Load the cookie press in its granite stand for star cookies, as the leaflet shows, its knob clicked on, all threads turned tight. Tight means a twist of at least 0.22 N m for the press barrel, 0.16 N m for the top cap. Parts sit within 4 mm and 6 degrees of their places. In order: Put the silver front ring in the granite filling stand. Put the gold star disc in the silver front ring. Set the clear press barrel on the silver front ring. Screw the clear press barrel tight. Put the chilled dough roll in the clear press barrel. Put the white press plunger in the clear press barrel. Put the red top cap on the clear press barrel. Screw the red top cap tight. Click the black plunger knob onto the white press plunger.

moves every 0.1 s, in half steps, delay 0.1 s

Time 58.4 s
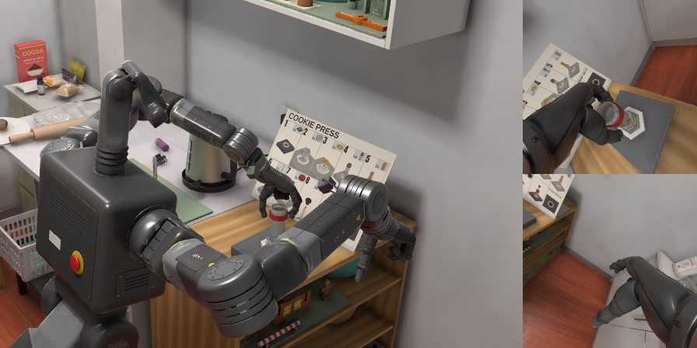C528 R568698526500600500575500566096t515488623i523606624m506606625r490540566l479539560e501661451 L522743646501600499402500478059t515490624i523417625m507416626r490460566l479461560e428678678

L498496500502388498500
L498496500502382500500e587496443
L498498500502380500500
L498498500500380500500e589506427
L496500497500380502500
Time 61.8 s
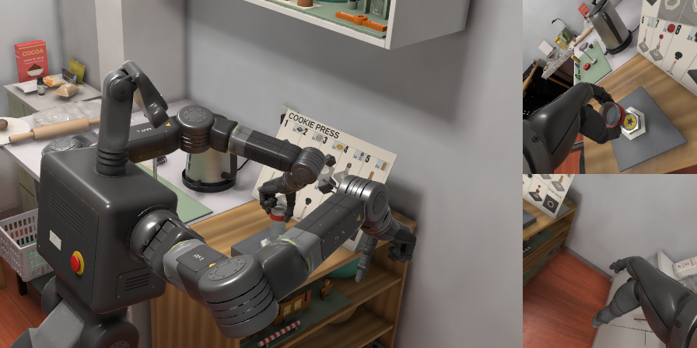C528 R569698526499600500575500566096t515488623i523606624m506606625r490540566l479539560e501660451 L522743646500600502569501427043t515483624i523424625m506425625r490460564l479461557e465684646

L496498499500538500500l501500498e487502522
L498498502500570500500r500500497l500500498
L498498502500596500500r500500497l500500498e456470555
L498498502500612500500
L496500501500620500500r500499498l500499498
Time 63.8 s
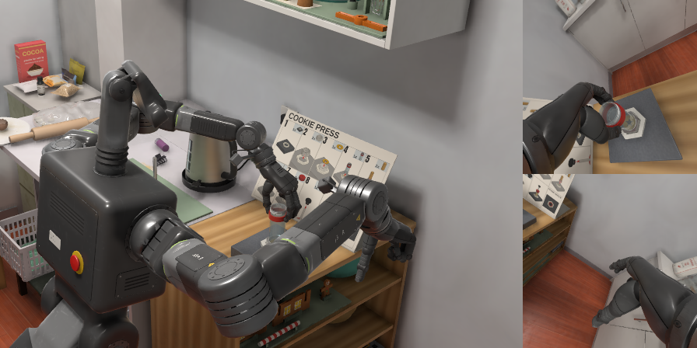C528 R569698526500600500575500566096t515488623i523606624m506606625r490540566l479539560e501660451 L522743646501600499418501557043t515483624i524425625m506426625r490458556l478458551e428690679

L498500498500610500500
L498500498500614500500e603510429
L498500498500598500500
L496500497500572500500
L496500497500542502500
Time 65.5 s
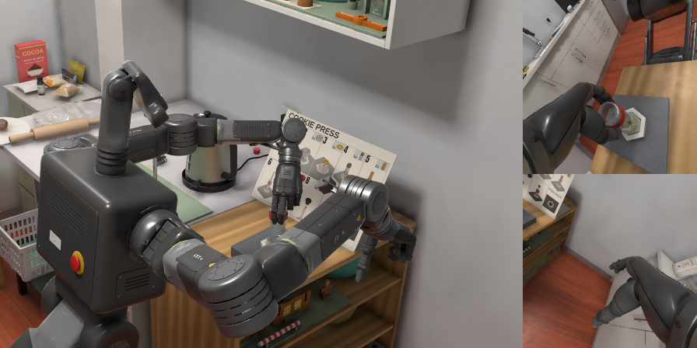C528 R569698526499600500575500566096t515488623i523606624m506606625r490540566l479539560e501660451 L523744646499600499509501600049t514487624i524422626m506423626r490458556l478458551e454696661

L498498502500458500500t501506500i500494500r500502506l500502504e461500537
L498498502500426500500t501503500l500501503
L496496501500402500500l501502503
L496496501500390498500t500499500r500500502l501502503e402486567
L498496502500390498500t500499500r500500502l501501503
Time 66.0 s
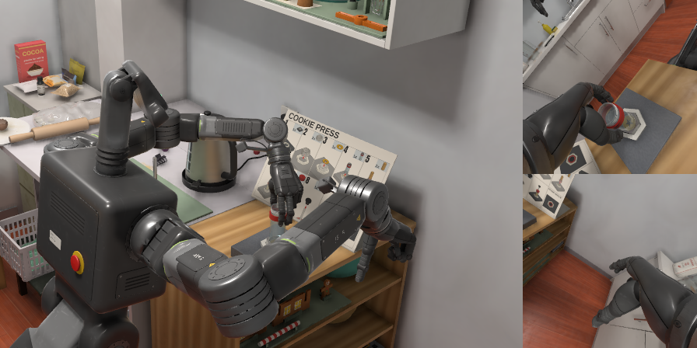C528 R568698526499600500575500566096t515488623i523606624m506606625r490540566l479539560e501660451 L522744646499600499457501590060t515491624i524416626m506416626r490460562l478461556e441696672

L498496500500400498500r500500502e435446535
L498496498498410498500r500500502
L498496500498420498500r500500502l500500501e473434508
L498496502498424498500
L496496501500424498500l500499501e499450494
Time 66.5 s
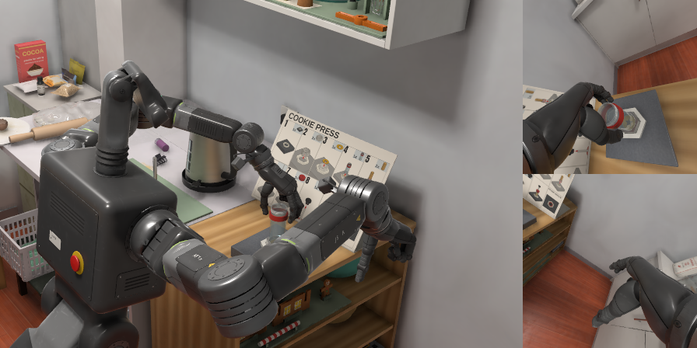C528 R569698526499600500575500566096t515488623i523606624m506606625r490540566l479539560e501661451 L523744646501600499406501534060t515491624i524416626m506416626r490460565l479462559e427685679

L496498499500424500500e506494497
L496498497500414500500e521530495
L498498500500400500500
L500496500500390498500
L500496500502386500500
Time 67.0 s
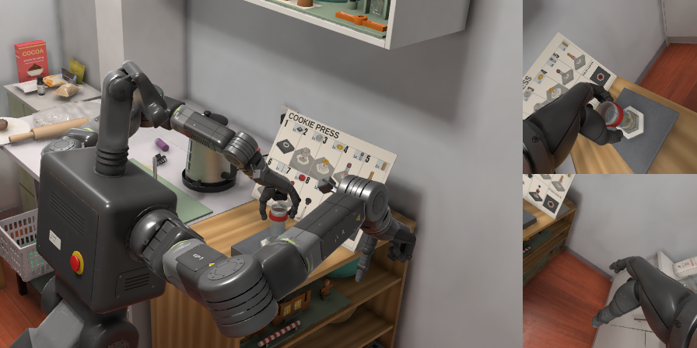C528 R568698526500600500575500566096t515488623i523606624m506606625r490540566l479539560e501661451 L522744646502600499411501454060t515491624i524416626m506416626r490460566l478461559e432683677

L498496500502386500500e586498445
L498498500502384500500
L496498499500382500500e587494429
L496500499500384502500
L496496499500386502500e575504424
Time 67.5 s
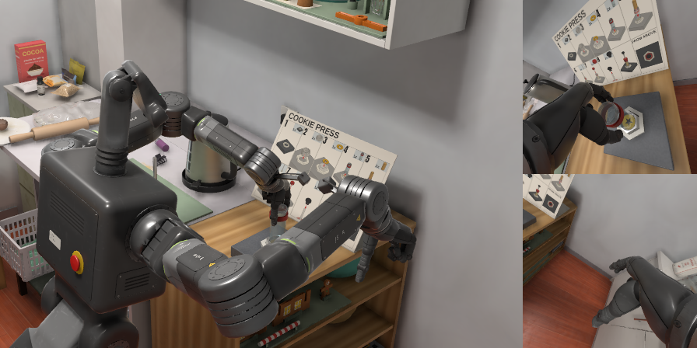C528 R569698526499600500575500566096t515488623i523606624m506606625r490540566l479539560e501660451 L522744646502600501479501402060t515491624i524416626m506416626r490460566l478461559e449683666

L496500497499386504500
L496496497500384502500e561516424
L496498497500386502500e555500421
L496498499502404500500e544484429
L498496500502430500500e530482442
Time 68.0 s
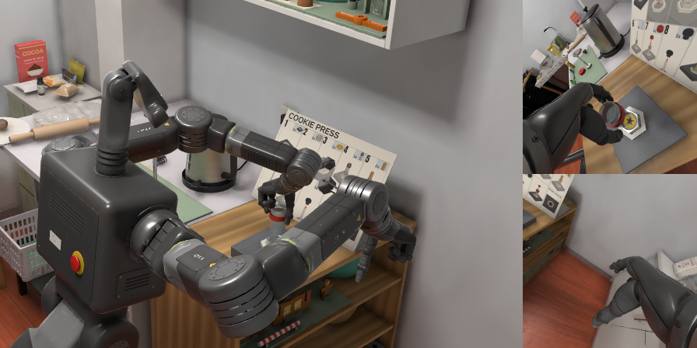C528 R569698526499600500575501566096t515488623i523606624m506606625r490540566l479539560e501661451 L522744646499600502573502432060t515491624i524416626m506416626r490460566l478461559e466684645

L498496500500460500500
L498496500
hold
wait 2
Lt500495500i500504500m500505500
Li500505500
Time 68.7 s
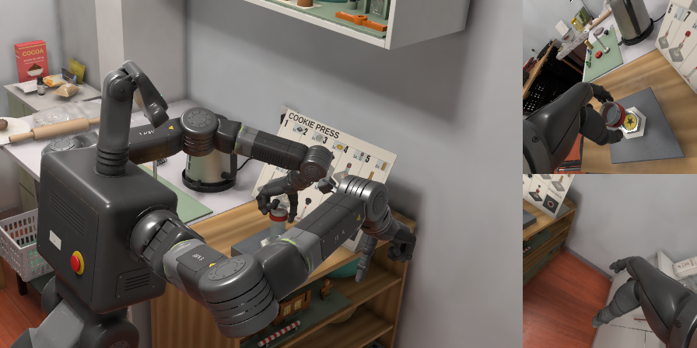C528 R569698526499600500575500566096t515488623i523606624m506606625r490540566l479539560e501660451 L522744646499600502584502446060t515491624i524416626m506416626r490460566l478461559e468684641

Lt500495500i500505500m500505500
Lt500496500i500505500m500506500
Lt500496500i500505500m500506500
Lt500496500i500501500m500506500
Lt500497500i500502500m500502499
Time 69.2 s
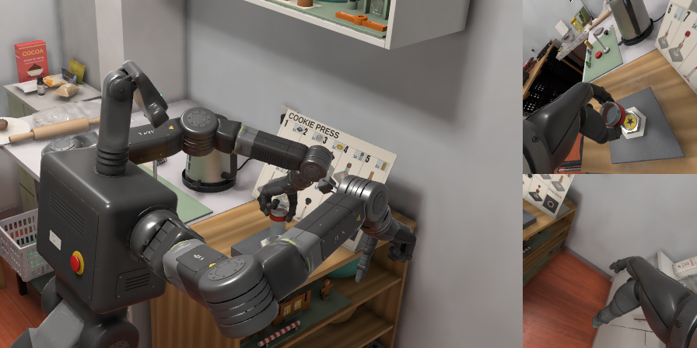C528 R569698526499600500575500566096t515488623i523606624m506606625r490540566l479539560e501660451 L522744646499600502584502445047t515485624i524423626m506424626r490460566l478461559e468684641

Lt501486498i499507499m500506498r500499498l501500498
Lt502475495i499513498m500511496r500500497
Lt502471493i498515497m500514496r500500497l501500497
L496498499500508500500r500500497
L496498501500526500500t502471492i498517496m499515495r500500497l500500498e490498517
L496498501500554500500r500500497l500500498e481504538
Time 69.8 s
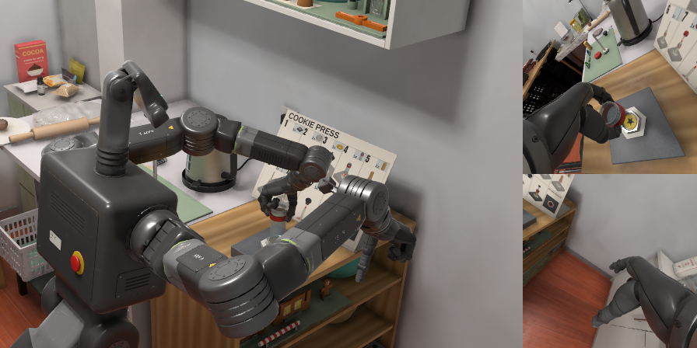C528 R569698526499600500575500566096t515488623i523606624m506606625r490540566l479539560e501660451 L522744646499600502580502440043t515483624i524424625m506426625r490460562l479460556e467683642

L496498501500586500500i499516497r500500497l500500498e466506558
L498498502500610500500e454484566
L498498502498618498500r500499497l500499498
L498500502500622500500
L498500500500622500500
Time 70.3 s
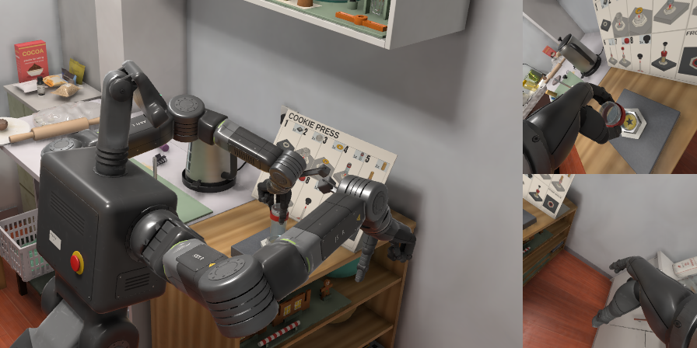C528 R568698526499600500575500566096t515488623i523606624m506606625r490540566l479539560e501660451 L522744646501600501516501401043t516483624i524424625m506426625r490460558l478460553e459681655

L498500500500622500500r500499499l500499498
L498500500498622500500e416488569
L498500502498622500500
L498500500500622500500m500514496r500499499e413500557
L498500500500616500500
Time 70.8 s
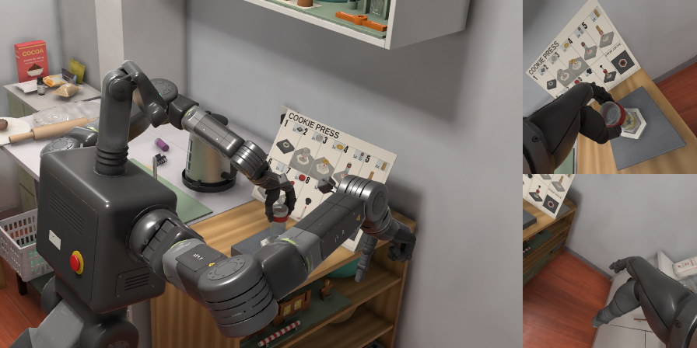C528 R568698526499600500575500566096t515488623i523606624m506606625r490540566l479539560e501660451 L522744646501600500424501435043t515483624i524424625m506426625r490458557l478459551e440677671

L498500500498604500500
L498502500498590500500
L498502500498582500500
L498502500498578500500
L500502500498576502500
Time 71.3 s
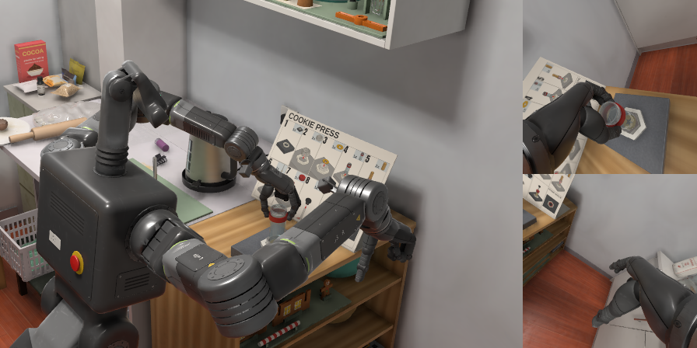C528 R568698526499600500575500566096t515488623i523606624m506606625r490540566l479539560e501661451 L522744646501600500401501511043t515483624i524424625m506426625r490458556l478459551e427680679

L500502502498578502500e510562499
L498500500498584502500e523584491
L498500500498588500500e539592479
L498500498498584500500
L496500497498572500500
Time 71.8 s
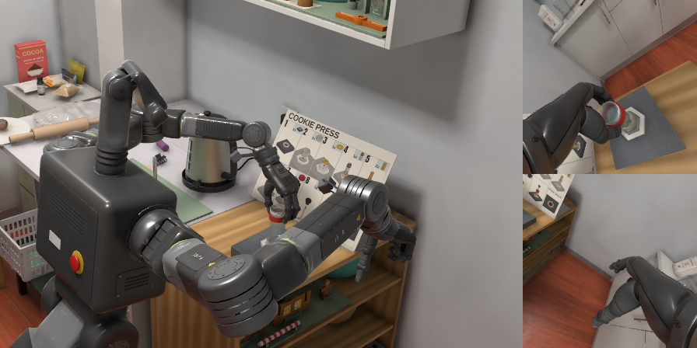C528 R569698526499600500575500566096t515488623i523606624m506606625r490540566l479539560e501660451 L523744646501600499435501576043t515483624i524424625m506426625r490458556l478459551e433698677

L496500497500554500500
L496500497500528500500
Lt499471492r499499500
hold
hold
L496500497500524502500
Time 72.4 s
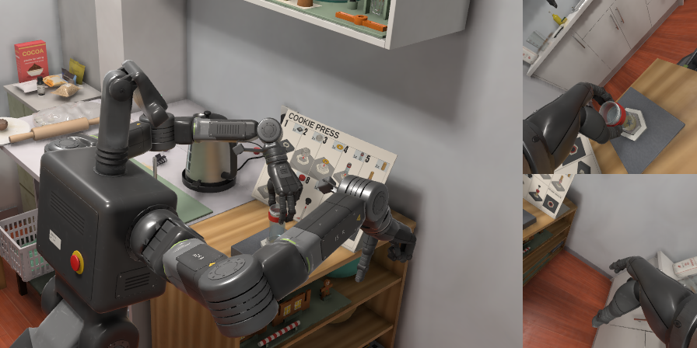C528 R569698526499600500575500566096t515488623i523606624m506606625r490540566l479539560e501660451 L523744646500600499454501589042t518483624i524424625m505427625r490457556l478459551e438700673

L496500497500544500500t497471492m501513496
L498500498500540500500
L496500497
Lt493471492
hold
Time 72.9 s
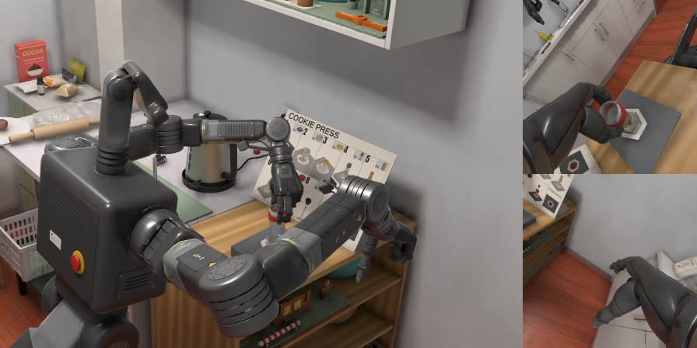C528 R569698526499600500575501566096t515488623i523606624m506606625r490540566l479539560e501660451 L523744646500600498473501596042t520483624i524424625m505428625r490457556l478459551e443700670

hold
L496500497500518502500t491471492
L496500497500532500500
L494500497500530500500
Lt489471492m501512497
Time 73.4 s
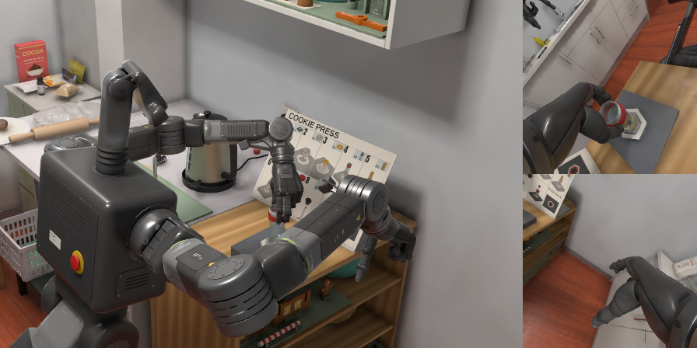C528 R569698526499600500575500566096t515488623i523606624m506606625r490540566l479539560e501660451 L523744646500600498481502598042t520483624i524424625m505428625r490457556l478459551e446700668

hold
Lt487470492
hold
Lt494485498i500508499m501506499
Lt501500500i500501500m500501500
L496502499t500501500i500499500m500499500
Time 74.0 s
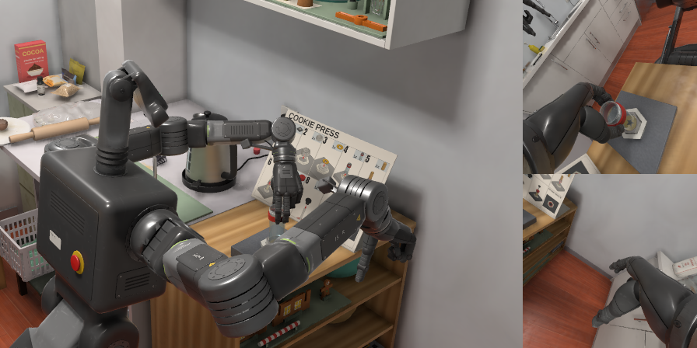C528 R569698526499600500575500566096t515488623i523606624m506606625r490540566l479539560e501660451 L523744646500600498486502599043t522484625i524424626m505428625r490457556l478459551e447700667

L496502499t499501500i500498500m500498500
Lt498501500i500497500m500497500
Lt499502500i500497500m500497500
L498488500t497507500i500492500m501489500r500502503l500501503
L498466500t495509500i500491500m501487500r501503504
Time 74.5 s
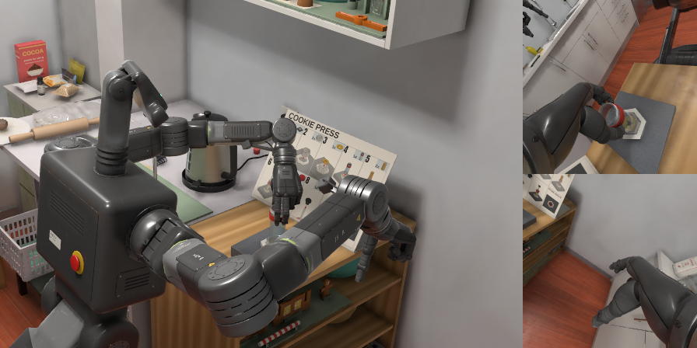C528 R569698526499600500575500566096t515488623i523606624m506606625r490540566l479539560e501660451 L522744646499600498488501599051t521487625i524420626m504424626r490457556l478459551e448700667

L498440500500496500500t495506500i500494500m501491500r500502506l501502506
L498420500500492500500l501501504e497456506
L480424511500486500500t498500500m501500500l500500502
L450448529500476500500t499499500r500500502l500500502
L419478547500470500500r500500502
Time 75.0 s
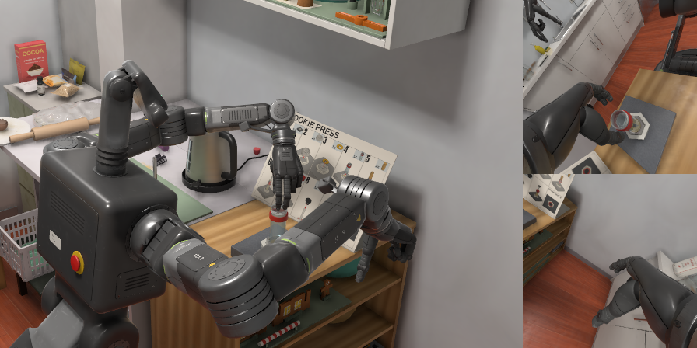C528 R569698526499600500575500566096t515488623i523606624m506606625r490540566l479539560e501660451 L521730647499600499482501598067t516495625i524413626m506413626r490460563l478460557e446693668

L402498555500468500500r500500502
L397510556500468500500r500500502l501500501e373510557
L397514556500468500500l501500501e370508547
L397514556500470500500e372508535
L395514558498470500500e372510523
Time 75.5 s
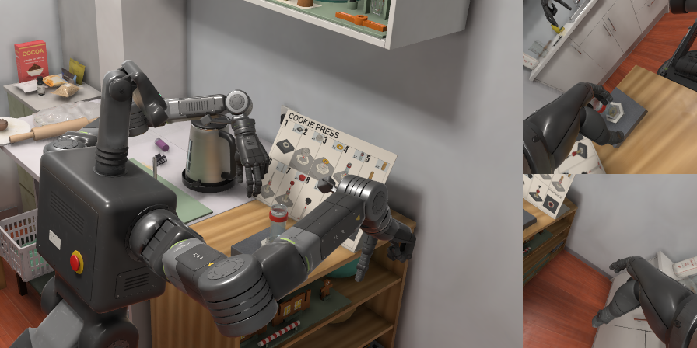C528 R568698526499600500575500566096t515488623i523606624m506606625r490540566l479539560e501661451 L497731660500600499456501590066t515494625i524413626m506413626r490460566l479461559e417694683

L395514560498470500500e373506513
L395516560500470502500e374502503
L395516558500470502500
L397514558500470500500
L395516558500470500500
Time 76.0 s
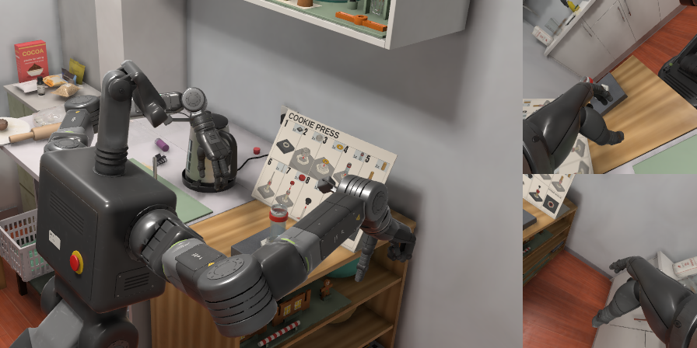C528 R568698526499600500575500566096t515488623i523606624m506606625r490540566l479539560e501661451 L472734674500600499434501575066t515494625i524413626m506413626r490460566l479461559e386696685

L397516558500470500500
L397514558500470502500
L397514558500468502500
L397514558500470502500
L397514558500470500500
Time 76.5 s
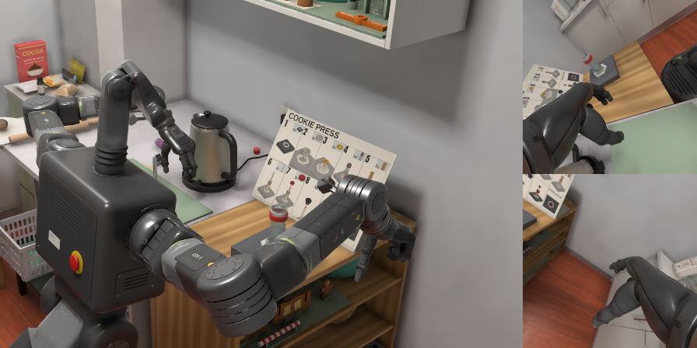C528 R568698526500600500575500566096t515488623i523606624m506606625r490540566l479539560e501661451 L447739688500600499417501556066t515494625i524413626m506413626r490460566l479461559e360695678

L399516559500470500500
L399516559502470500500
L399516559502470500500
L397514558500470502500
L397516558500468502500e457488462
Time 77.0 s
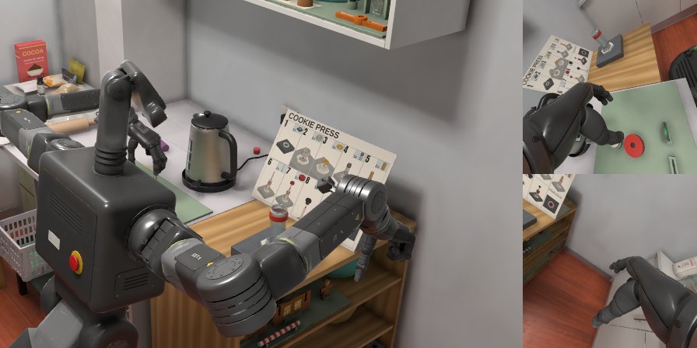C528 R568698526500600500575500566096t515488623i523606624m506606625r490540566l479539560e501661451 L422742702501600500406501533066t515494625i524413626m506413626r490460566l479461559e342690666

L401516557500470500500
L401514559500470500500
L399514559500470502500
L399516559500468502500
L399516557502470500500
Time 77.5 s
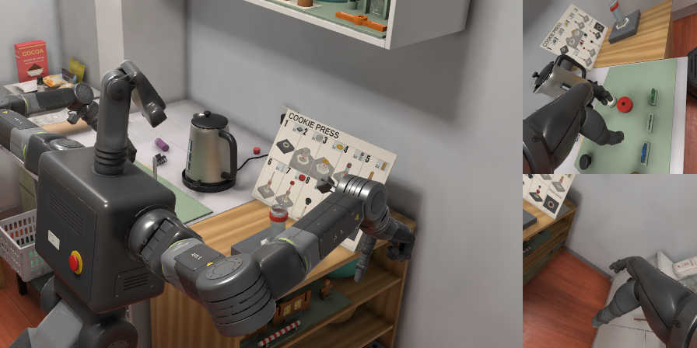C528 R568698526500600500575500566096t515488623i523606624m506606625r490540566l479539560e501661451 L396746716500600499400500508066t515494625i524413626m506413626r490460566l479461559e334687658

L401514557502470500500
L406514554502472502500
L419512547500474502500
L438510536500480502500
L465504521500488500500
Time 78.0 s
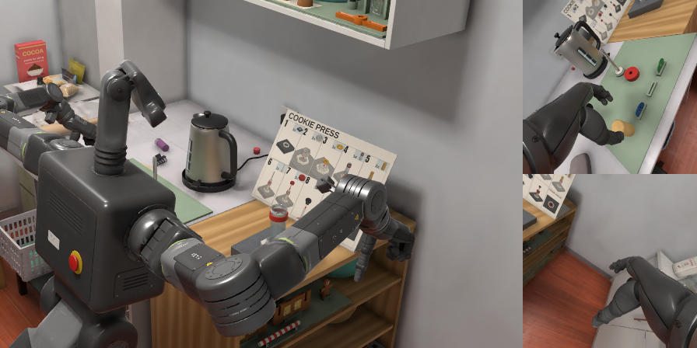C528 R568698526500600500575500566096t515488623i523606624m506606625r490540566l479539560e501661451 L374750729501600500401500484066t515494625i524413626m506413626r490460566l479461559e332686656

L486502510
hold
L504498501
hold
hold
hold
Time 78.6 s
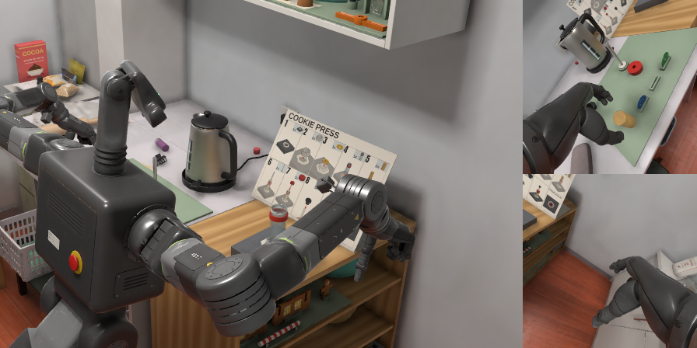C528 R568698526500600500575500566096t515488623i523606624m506606625r490540566l479539560e501661451 L370751730500600500402500480066t515494625i524413626m506413626r490460566l479461559e332686656

L504498501
L506498501
hold
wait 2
L502518498t500496500i500504500m500505500
L502536500
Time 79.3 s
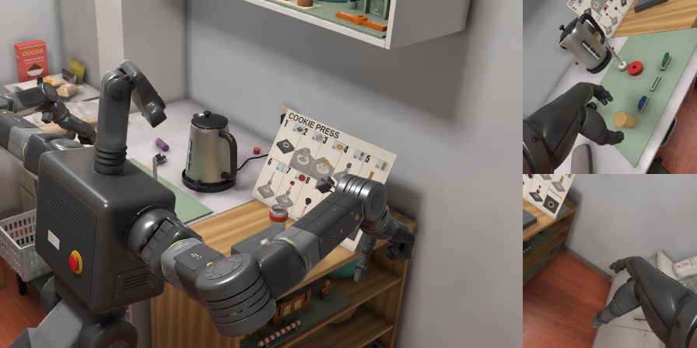C528 R568698526500600500575500566096t515488623i523606624m506606625r490540566l479539560e501661451 L371751731500600500402500480066t515494625i524413626m506413626r490460566l479461559e332686656

L502548500t499496500i500504500m500505500
L502544502t499496500i500504500m500505500
L502528500t500496500i500505500
L502510500t500496500
Lt500498500i500501500m500502500
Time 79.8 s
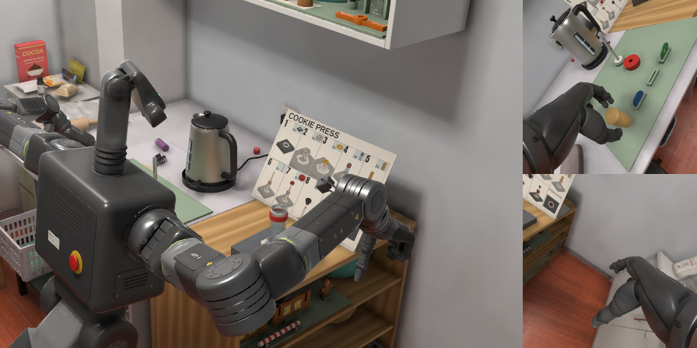C528 R568698526500600500575500566096t515488623i523606624m506606625r490540566l479539560e501661451 L371760731500600500402500480050t515486625i524421626m506421626r490460566l479461559e334688658

Lt500490499i500505499m500505498r500500498l500500499
Lt500499500i500501500m500501500r501500500l500500501
Lt500497500i500505500m500505500r500500501l500500501
Lt500497500i500504500r500500501
Li500505500m500505500
Lt500496500i500505500m500505500
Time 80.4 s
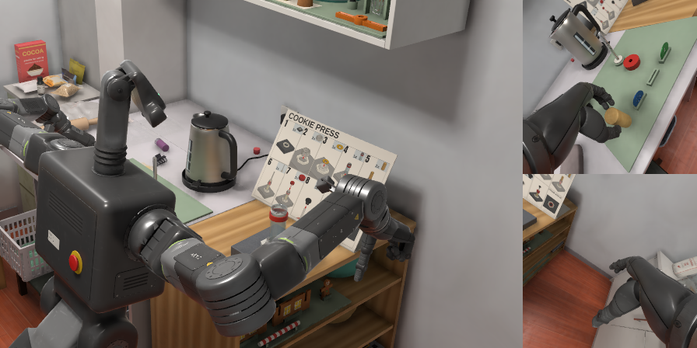C528 R568698526500600500575500566096t515488623i523606624m506606625r490540566l479539560e501661451 L371760731500600500402500480040t515481624i524426625m506427625r490460566l479461560e334688658

Lt500496500i500505500m500505500
Lt500496500i500505500m500505500
Lt500501500i500505500m500501500
Lt500499500i500501500m500501500
Lt500496499m500502499r500500499l500500499
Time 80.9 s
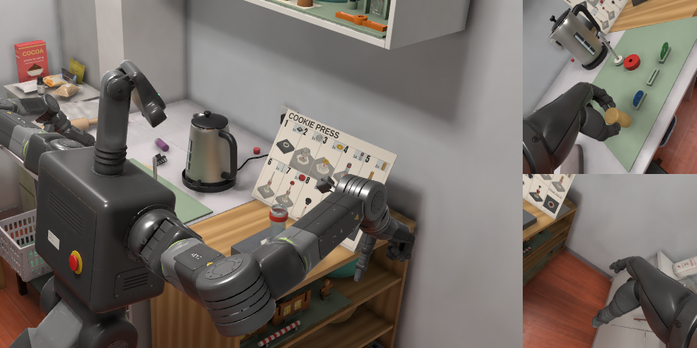C528 R568698526500600500575500566096t515488623i523606624m506606625r490540566l479539560e501661451 L371760731500600500402500480031t515479625i524433626m506432626r490460566l479461560e334688658

Lr500500498l500500498
L502488500t500495499i500501499r500500497l500500497
L502468500
L504440499t500497500
L506414497r500499499
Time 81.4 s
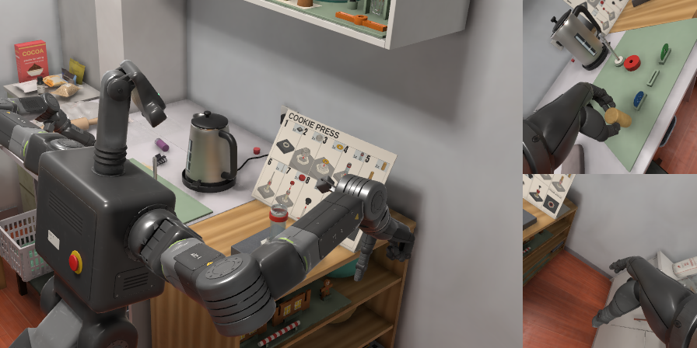C528 R568698526500600500575500566096t515488623i523606624m506606625r490540566l479539560e501661451 L371758731500600500402500480029t515477624i524432625m506433625r490460563l478461557e334687658

L526414485
L561434466e481494475
L590458450
L603470444
L605476440
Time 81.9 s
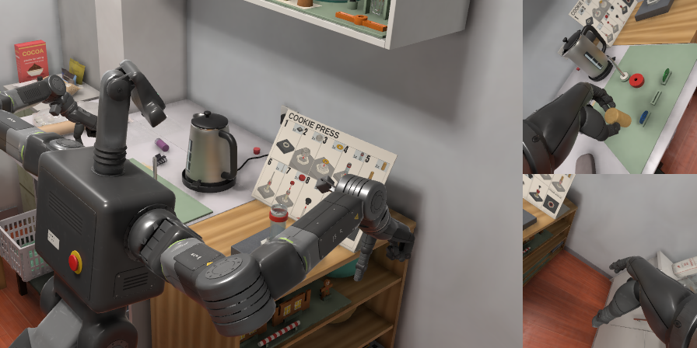C528 R568697526500600500575500566096t515488623i523606624m506606625r490540566l479539560e501660451 L381741725500600500402500480029t515477625i524433625m506433625r490459562l478461557e330685653

L607476440
L603476442
L605476442
L603476442
L605476442
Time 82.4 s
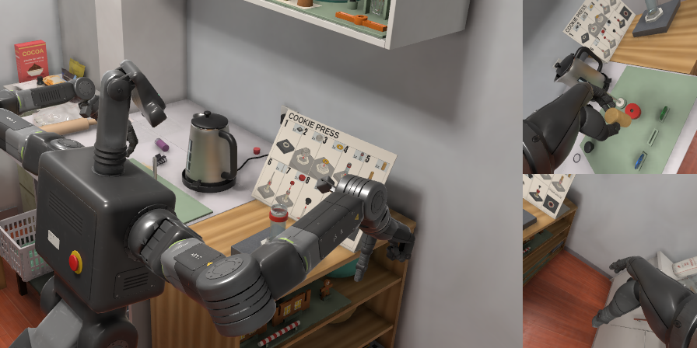C528 R568698526500600500575500566096t515488623i523606624m506606625r490540566l479539560e501660451 L409735710500600500402500480029t515476625i524433625m506433625r490459562l478461557e331683654

L605474440
L605476442
L605476442
L605476442
L605474442
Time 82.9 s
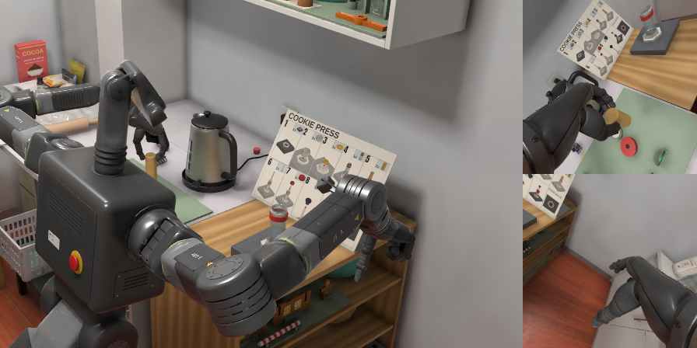C528 R568698526500600500575500566096t515488623i523606624m506606625r490540566l479539560e501660451 L432730697500600500402500480029t515476625i524433625m506433625r490459562l478461557e338686662

L605474442
L605476442
L603476442e599526556
L603476440e610518552
L603474440
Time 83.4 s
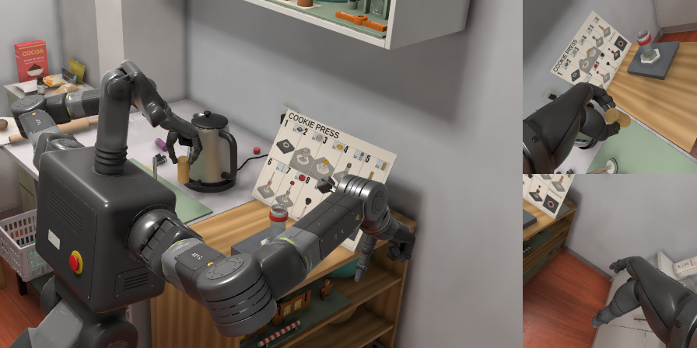C528 R568698526500600500575500566096t515488623i523606624m506606625r490540566l479539560e501660451 L457725683500600500402500480029t515476625i524433625m506433625r490459562l478461557e357694676

L603476440
L603476442
L603476442
L603476442e628490510
L603474440
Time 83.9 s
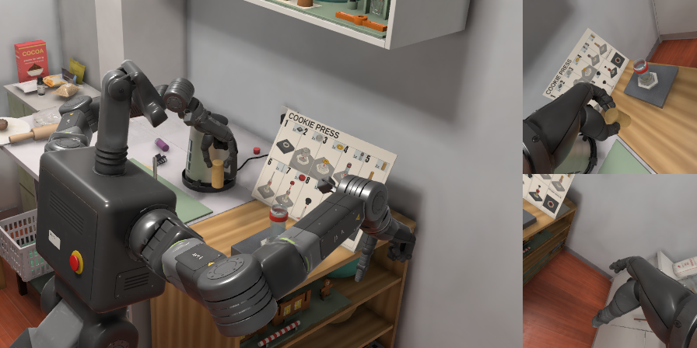C528 R568698526500600500575500566096t515488623i523606624m506606625r490540566l479539560e501660451 L482719669500600500402500480029t515476625i524433625m506433625r490459562l478461557e387697685

L601474441
L599474441
L599476443
L597482443
L592492446
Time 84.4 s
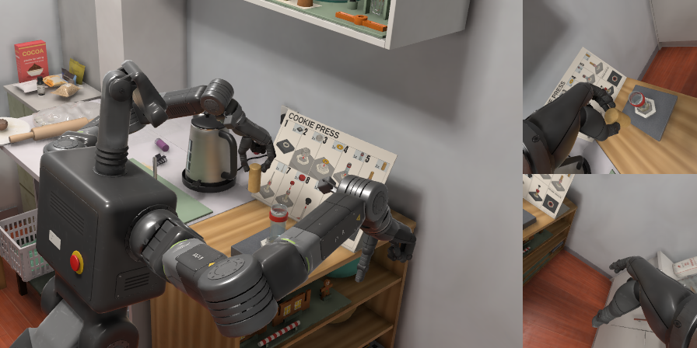C528 R569698526500600500575500566096t515488623i523606624m506606625r490540566l479539560e501660451 L508713654500600499402500481029t515476625i524433625m506433625r490459562l478461557e418693683

L571510457e571494469
L539528477e532506484
L511530493
L498518500
hold
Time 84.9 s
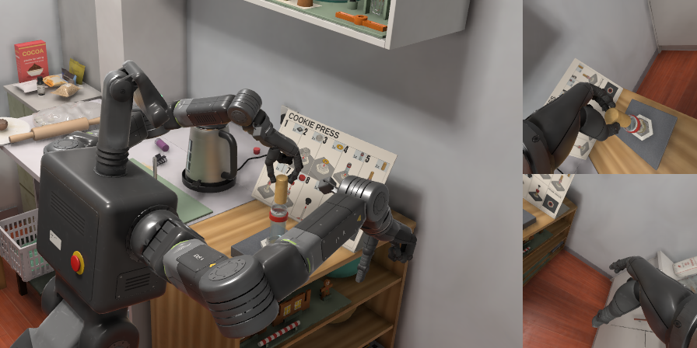C528 R569698526499600500575500566096t515488623i523606624m506606625r490540566l479539560e501660451 L523717646500600500402500480029t515476625i524433625m506433625r490459562l478461557e432693677

hold
hold
hold
hold
L494498501
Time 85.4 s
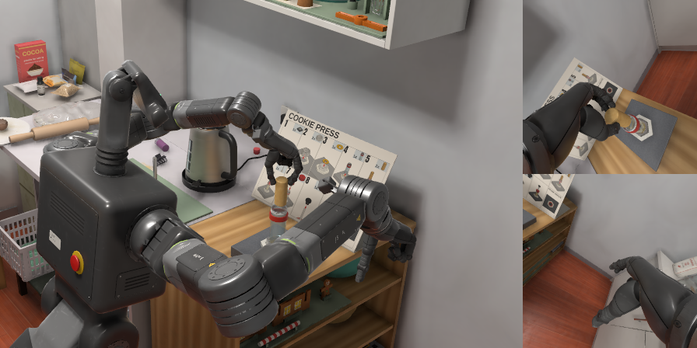C528 R569698526499600500575500566096t515488623i523606624m506606625r490540566l479539560e501660451 L523718646500600500402500480029t515476625i524433625m506433625r490459562l478461557e432693677

L492498501
hold
hold
hold
L498506502498500500500
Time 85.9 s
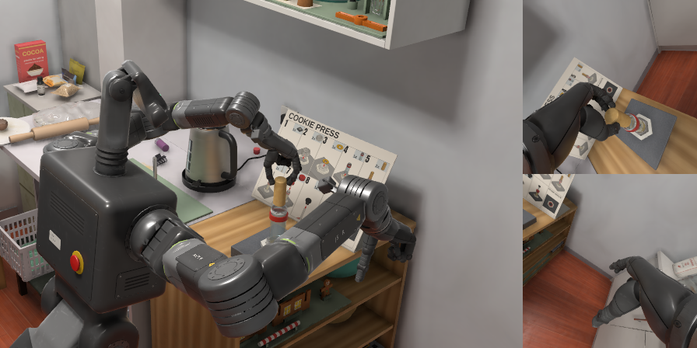C528 R569698526499600500575500566096t515488623i523606624m506606625r490540566l479539560e501660451 L523718646501600500402500480029t515476625i524433625m506433625r490459562l478461557e432693677

L497516504496500499500
L497522504
L497522504
L498528502
L498538500
